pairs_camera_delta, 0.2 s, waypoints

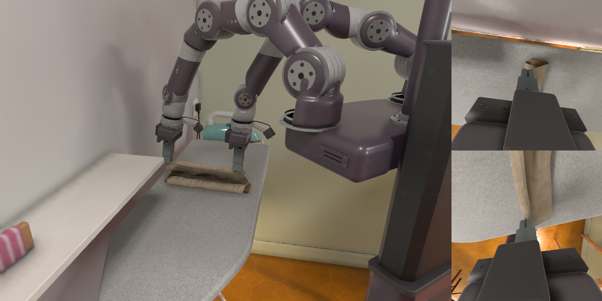R 37 50 1011, -8 91 40, 26 -37 89, 1. L -195 27 1076, -18 89 42, 26 -37 89, 2. Base. Camera 1410, 0 -93 -37

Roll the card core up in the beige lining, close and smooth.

R: position x=-9 y=+57 z=-14 rotation rx=+0.2 ry=-0.1 rz=+0.1 grip=-1 | L: position x=-9 y=+53 z=-13 rotation rx=-1.0 ry=+1.0 rz=-2.5 grip=-2 | base forward=+0 left=+0 turn_left=+0.0
